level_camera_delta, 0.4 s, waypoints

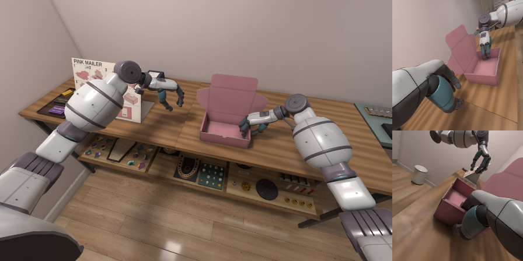R 266 607 508, -17 98 3, -96 -17 24, 8, tips 22 46 152, 30 73 154, 6 74 154. L -104 483 587, 20 98 1, -84 18 -51, 28, tips 22 -33 153, 30 -82 155, 6 -82 155. Base. Head 14 49. Camera 635, 0 75 66, 100 0 0

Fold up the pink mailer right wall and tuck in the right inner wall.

R500439501501500502520t500488501i500510500m500507500 L500500500500500500501t499501501i500500500m500500500
